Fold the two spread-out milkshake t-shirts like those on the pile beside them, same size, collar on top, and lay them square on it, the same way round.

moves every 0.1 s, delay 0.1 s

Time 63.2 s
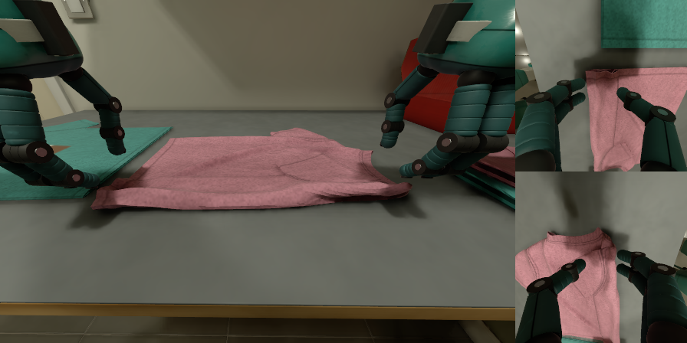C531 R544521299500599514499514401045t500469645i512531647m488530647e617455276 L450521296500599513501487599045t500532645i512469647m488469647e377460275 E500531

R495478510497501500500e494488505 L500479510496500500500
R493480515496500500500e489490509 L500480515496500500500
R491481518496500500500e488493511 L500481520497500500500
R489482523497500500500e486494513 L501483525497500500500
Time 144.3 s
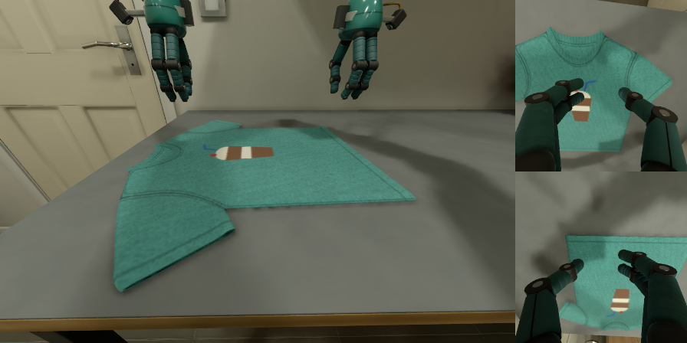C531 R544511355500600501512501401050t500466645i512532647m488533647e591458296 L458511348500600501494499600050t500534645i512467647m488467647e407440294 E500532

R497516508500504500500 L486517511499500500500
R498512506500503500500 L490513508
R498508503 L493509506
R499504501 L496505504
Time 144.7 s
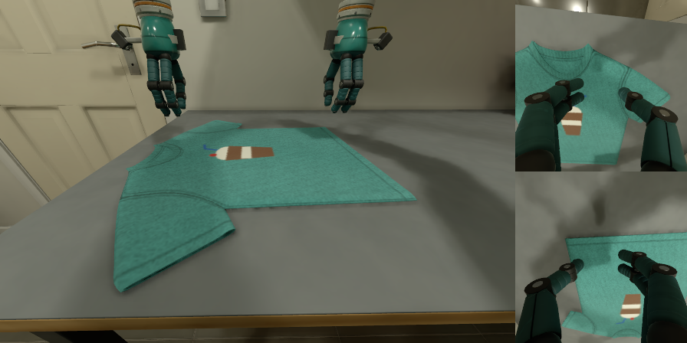C531 R543518358500600500506500400050t500466645i512532647m488533647e587462298 L451518353500600499495501600050t500534645i512467647m488467647e406445295 E500532

hold
hold
R500500500
R500501500 L500500500
R500505500 L499505500
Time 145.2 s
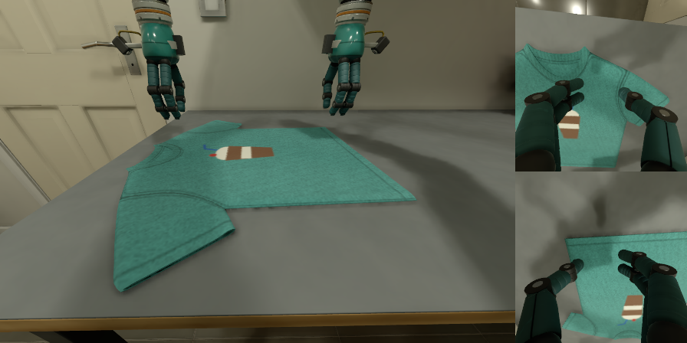C531 R543519359500600500506500400050t500466645i512532647m488533647e586462298 L450520354500600500495500600050t500534645i512467647m488467647e406446296 E500532

R500511500 L499510501
R500516501 L498515502
R500518501500501500500 L498517503
R500519501 L498519502
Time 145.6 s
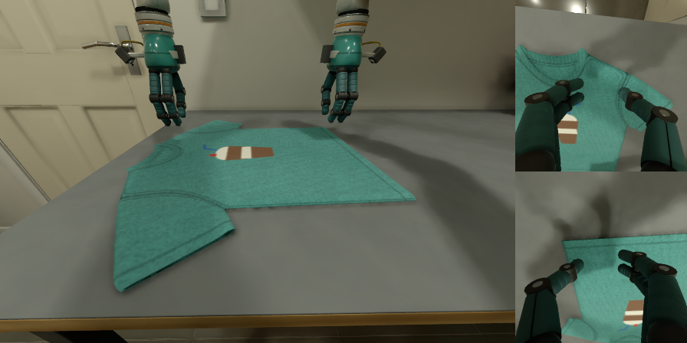C531 R543525359500600500505500400050t500466645i512532647m488533647e586464298 L450524354500600500495500600050t500534645i512467647m488467647e407448296 E500532

R500519500 L498518502
R500517500 L498516502
R500513500 L499512502
R500508501 L499508501
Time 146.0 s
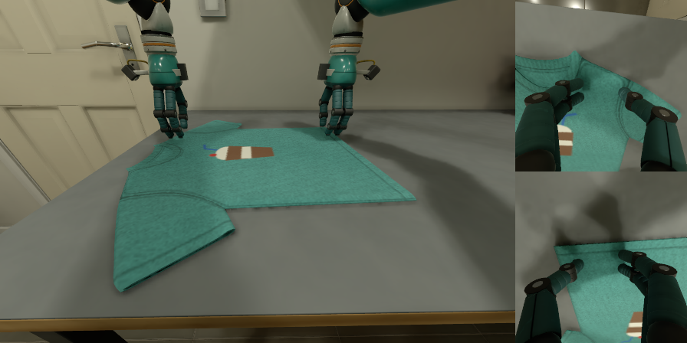C531 R543532359500600500505500400050t500466645i512532647m488533647e585468298 L449532355500600500495500600050t500534645i512467647m488467647e407452297 E500532

hold
R500500500
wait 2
R500501500 L500501500
R500502500 L500502500
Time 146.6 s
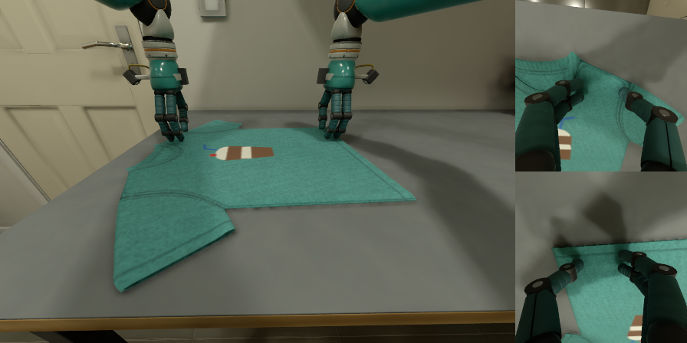C531 R543534359500600500505500400050t500466645i512532647m488533647e585469298 L449533356500600500495500600050t500534645i512467647m488467647e407454297 E500532

R500503500 L500503500
R500504500 L500503500
R500504500 L500503500
R500503500 L500504500
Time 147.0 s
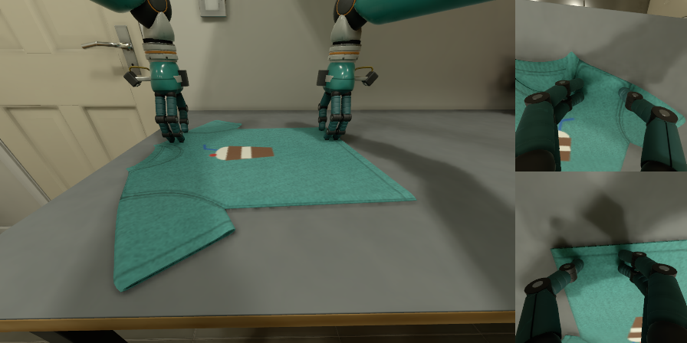C531 R543535359500600500505500400050t500466645i512532647m488533647e585470298 L449534356500600500495500600050t500534645i512467647m488467647e408454297 E500532

R500504500 L500504500
L500504500
Ri500501500
Rm500501500
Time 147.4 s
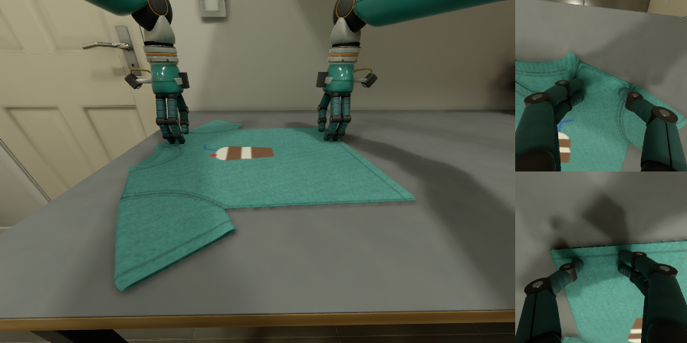C531 R543535359500600500505500400050t500466645i512532647m488532647e585470298 L449535356500600500495500600050t500534645i512467646m488467646e408455298 E500532

L500504500i500499500
hold
hold
Ri500502500 L500503500
hold
Rm500502500 Li500499501
hold
hold
Rt500505500i500496500m500496500 Lt500495500i500505500m500505500
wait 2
Rt500505500i500496500m500496500 Lt500495500i500505500m500505500
